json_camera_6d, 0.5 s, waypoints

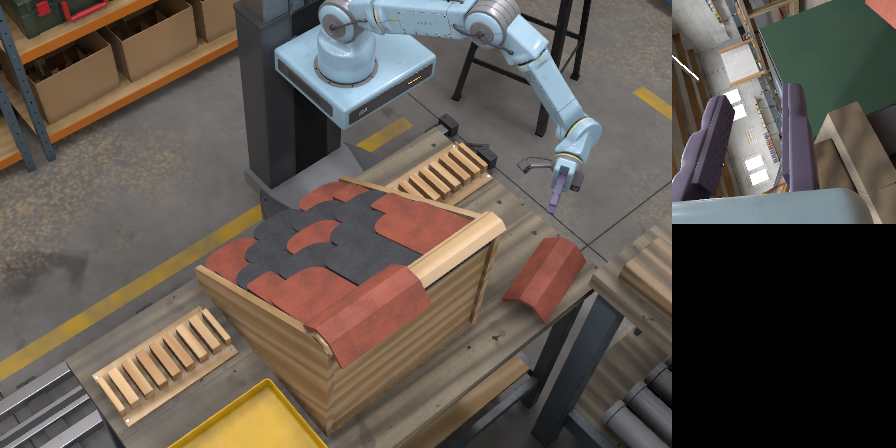R 475 -36 1941, -38 88 -29, 13 36 93, 34. Base. Camera 1723, 2 -59 -81
{"arm": {"position": [0.475, -0.036, 1.941], "rotation": [-0.917, -0.314, 0.246, 0.126, 0.356, 0.926], "gripper": 0.034}, "base": [0.000, 0.000, 0.000]}

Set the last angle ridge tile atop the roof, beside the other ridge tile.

{"arm": {"position": [0.559, -0.015, 2.086], "rotation": [-0.943, -0.286, 0.172, 0.053, 0.381, 0.923], "gripper": 0.037}, "base": [0.000, 0.000, 0.000]}
